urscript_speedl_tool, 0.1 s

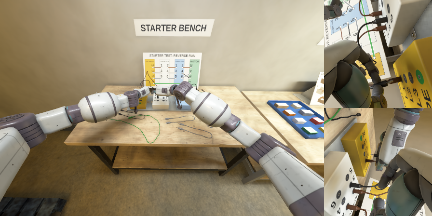R 5 467 682, 3 55 83, -99 -8 9, 11, tips 24 36 133, 26 81 135, 9 54 93. L -180 500 743, -46 39 80, -85 7 -52, 0, tips 27 -44 134, 30 -69 135, 9 -56 79. Base. Head 0 43. Camera 622, 0 68 73, 100 0 0

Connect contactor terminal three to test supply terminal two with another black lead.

speedl(in_tool([0.006, -0.006, -0.001, 0.00, 0.00, 0.00]), a=5) # right
rq_move(230) # right
set_thumb([0.000, 0.000, 0.000]) # right
set_index([0.000, 0.000, 0.000]) # right
set_middle([0.000, 0.000, 0.000]) # right
speedl(in_tool([0.010, 0.006, 0.005, 0.06, -0.19, -0.10]), a=5) # left
rq_move(255) # left
set_thumb([0.000, 0.000, 0.000]) # left
set_index([0.000, 0.000, 0.000]) # left
set_middle([0.000, 0.000, 0.000]) # left
set_base([0.000, 0.000, 0.00])
set_head([0.00, 0.00])
